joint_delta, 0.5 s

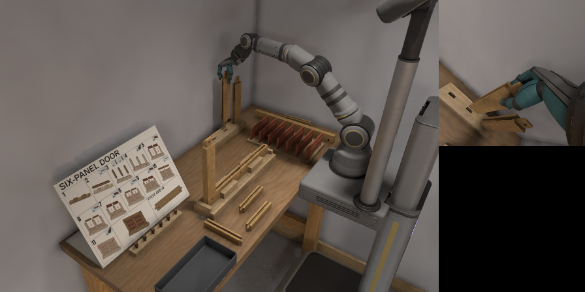R joints -7 37 -22 55 24 54 -18, 656 -27 292, 0 -1 -100, 100 5 0, 17, tips 13 24 105, 17 54 106, 4 53 105. Torso joints 589. Base. Camera -220 1212 979, 49 -67 -56, -81 -59 0

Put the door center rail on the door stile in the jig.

R493491498508496501505485t500513496i500492498m500495498 B500500500
